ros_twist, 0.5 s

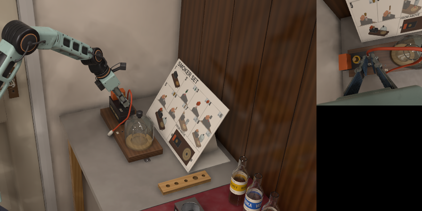R 651 245 139, 48 6 -88, 12 -99 -1, 14. Base. Camera 107 -1345 1261, 33 76 -56, 92 -38 3

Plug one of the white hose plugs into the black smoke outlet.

twist: {linear: {x: 0.001, y: 0.000, z: -0.023}, angular: {x: 0.00, y: 0.00, z: 0.00}}
gripper: {position: 0.008}
cmd_vel: {linear: {x: 0.000, y: 0.000}, angular: {z: 0.000}}
